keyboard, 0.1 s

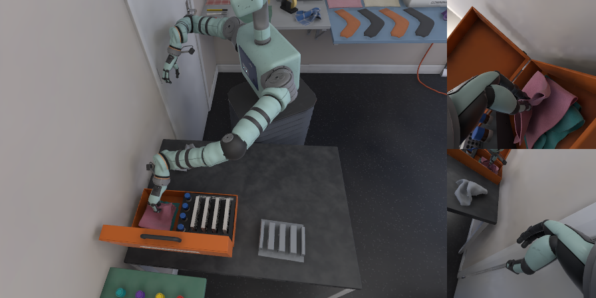R -309 789 1019, 0 100 0, -67 0 -74, 36, tips 13 15 104, 18 64 105, 4 64 105. L -340 947 415, -6 98 -20, 28 21 94, 0, tips 12 -33 105, 18 -41 105, 3 -40 106. Base. Camera 1010, -6 80 59, 100 8 0

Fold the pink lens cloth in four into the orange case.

R> x1 L> f5 w2
